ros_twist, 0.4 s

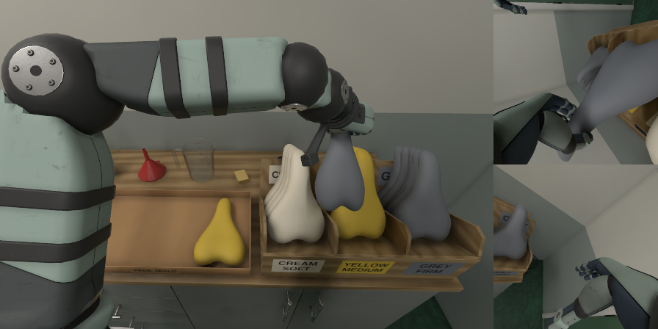R 446 -412 1341, 1 -1 -100, 91 -42 1, 81, tips 13 -10 103, 18 89 104, 3 90 105, -11 90 102. L 580 7 1290, 69 27 -67, -35 94 1, 31, tips 13 -19 104, 17 -62 105, 4 -61 105, -11 -59 102. Base. Head 23 41. Camera 132 32 1547, 69 29 -66, 39 -92 0

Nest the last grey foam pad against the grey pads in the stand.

right_twist: {linear: {x: 0.000, y: -0.003, z: -0.001}, angular: {x: 0.00, y: 0.00, z: 0.00}}
right_gripper: {position: 0.081}
right_thumb: {thumb_x: 0.000, thumb_y: 0.000, thumb_z: 0.000}
right_index: {index_x: 0.000, index_y: 0.000, index_z: 0.000}
right_middle: {middle_x: 0.000, middle_y: 0.000, middle_z: 0.000}
right_ring: {ring_x: 0.000, ring_y: 0.000, ring_z: 0.000}
left_twist: {linear: {x: 0.101, y: -0.190, z: 0.043}, angular: {x: 0.16, y: -0.38, z: -0.02}}
left_gripper: {position: 0.014}
left_thumb: {thumb_x: -0.001, thumb_y: -0.004, thumb_z: -0.001}
left_index: {index_x: 0.001, index_y: 0.006, index_z: -0.002}
left_middle: {middle_x: 0.001, middle_y: 0.006, middle_z: -0.001}
left_ring: {ring_x: 0.000, ring_y: 0.000, ring_z: 0.000}
cmd_vel: {linear: {x: 0.000, y: 0.000}, angular: {z: 0.000}}
head: {pan: 0.00, tilt: 0.00}
